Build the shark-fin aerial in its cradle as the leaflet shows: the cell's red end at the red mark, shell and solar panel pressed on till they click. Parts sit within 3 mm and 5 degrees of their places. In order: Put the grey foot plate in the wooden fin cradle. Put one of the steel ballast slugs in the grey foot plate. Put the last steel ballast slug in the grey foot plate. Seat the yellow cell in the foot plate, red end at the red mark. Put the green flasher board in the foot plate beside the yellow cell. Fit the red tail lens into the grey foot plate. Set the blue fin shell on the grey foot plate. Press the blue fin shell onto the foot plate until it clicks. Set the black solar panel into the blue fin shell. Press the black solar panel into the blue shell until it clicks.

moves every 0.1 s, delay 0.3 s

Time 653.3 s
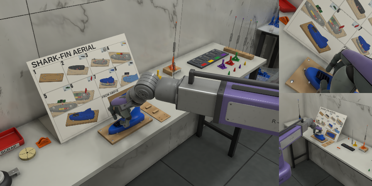C532 R484646435496600498432499573007t518529604i518567605m506536586r492530577l482533568e531596408

hold
Rt500502500i500498500
Rt500505500i501495499
hold
Ri501495499
Ri501495499
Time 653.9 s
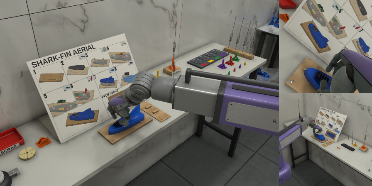C532 R483646435500600500433500574006t518530604i518566605m506536587r492532578l482532570e528595407

Rt500501500i501495499
Rt500502500i500495499
Rt500503500i500495499
Rt500504500i501496499
Rt500504499i501497499
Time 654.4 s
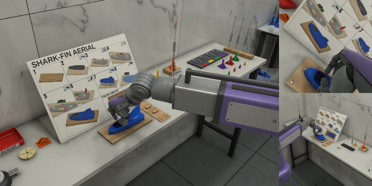C532 R483646435500600500433500574000t518534605i520558604m506536587r492532578l482532570e528595407

Rt500504499
Rt500503500
Rt500503500
Rt500503500
hold
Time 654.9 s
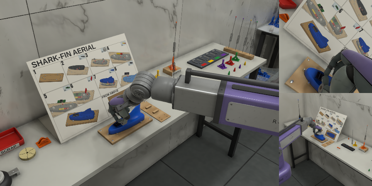C532 R483646435500600500433500574000t518540604i520553603m506536587r492532578l482532570e528595407

Rt500503500
R501501500t500500498i500497498m500499499r500499498l501500499
R501503500m500498496r500499496l501499497
R501506500l501499496
R502507501m500498496r500499496l501499496
R502508501t500502499m500499496r500499496l501500497
R501507500r500499496l501500498
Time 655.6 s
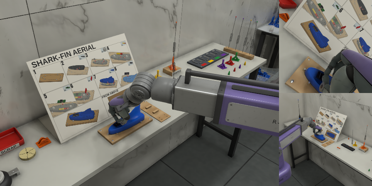C532 R483647435500600500433500574000t517540604i520552602m506535585r492531576l482532568e528596407

R501509500t501503500i501497499m500499496r500499496l501500498
R500511501m500499496r500499496l501500497
R500514501m500499496r500499496l501500497
R500515501m500499496r500499496l501500497
R500516501m500500496
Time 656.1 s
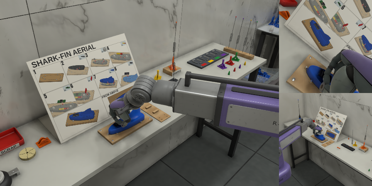C532 R484649435499600500433499574000t517541601i521551600m506534579r492529571l483531563e528598407

hold
R500511501r500500498
R500506501
R500500501
R500494501
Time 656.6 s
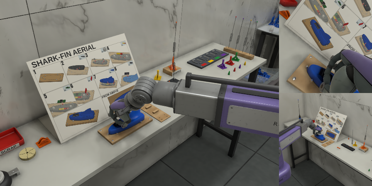C532 R484650435499600500433499574000t517541599i521551599m506533573r492528568l483531560e529599407

R500491501r499501498
R500490501l501500500
R501492500t501504498
Rr500501498
R501498500
